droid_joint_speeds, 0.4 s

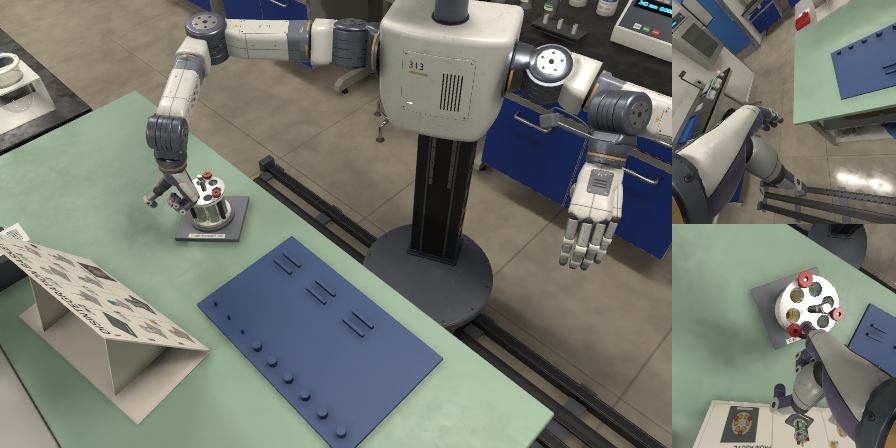R joints 106 74 -111 93 86 -80 -121, 531 -523 113, 55 -46 -70, -54 44 -72, 60, tips 15 17 107, 27 143 97, 5 41 64, -10 38 59, -21 38 54. L joints 61 78 -33 129 76 -91 44, 448 330 257, 0 0 -100, -100 0 0, 96, tips 15 12 123, 21 -105 124, 4 -107 125, -13 -106 122, -28 -105 102. Torso joints 632. Base. Camera 1176 218 1008, -61 -29 -74, -37 93 -6

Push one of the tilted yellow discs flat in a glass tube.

[-0.04, -0.01, -0.01, -0.01, -0.02, 0.03, 0.01, 0.37, 0.000, 0.000, 0.000, 0.000, 0.000, 0.000, 0.000, 0.000, 0.000, 0.000, 0.000, 0.000, 0.000, 0.000, 0.000, 0.00, 0.00, 0.00, 0.00, 0.00, 0.00, 0.00, 0.00, 0.000, 0.000, 0.000, 0.000, 0.000, 0.000, 0.000, 0.000, 0.000, 0.000, 0.000, 0.000, 0.000, 0.000, 0.000, 0.000, 0.000, 0.000, 0.000]
